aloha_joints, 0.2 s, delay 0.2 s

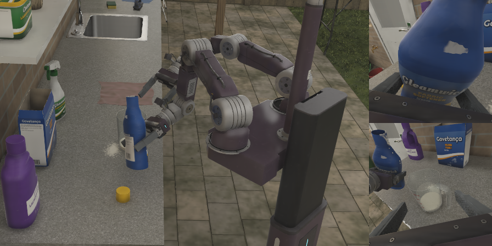R joints 0 73 50 63 74 -119, 574 35 171, 0 86 -51, 100 0 -1, 110. L joints -23 61 109 -71 71 -32, 408 297 130, 12 92 -37, 90 -25 -35, 100. Torso joints 806. Camera -743 1357 1095, 57 -67 -48, -74 -67 6
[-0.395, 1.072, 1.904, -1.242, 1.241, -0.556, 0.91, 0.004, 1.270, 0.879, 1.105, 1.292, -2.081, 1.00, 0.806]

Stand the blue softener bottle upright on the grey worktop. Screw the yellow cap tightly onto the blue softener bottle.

[-0.355, 1.058, 1.894, -1.154, 1.204, -0.334, 0.82, 0.004, 1.269, 0.883, 1.105, 1.291, -2.083, 1.00, 0.806]
